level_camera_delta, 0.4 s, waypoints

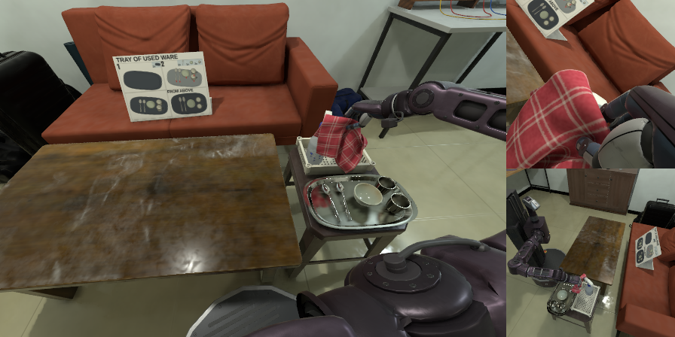R 291 350 466, -9 98 17, -46 -19 87, 0, tips 18 45 99, 18 56 106, 3 42 103, -10 44 102, -24 46 92. Base. Head -24 49. Camera 572, 0 75 66, 100 0 0

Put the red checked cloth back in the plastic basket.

R560510570497533499500t499516490i498479492m501496498r500501500l500501500 B500500500
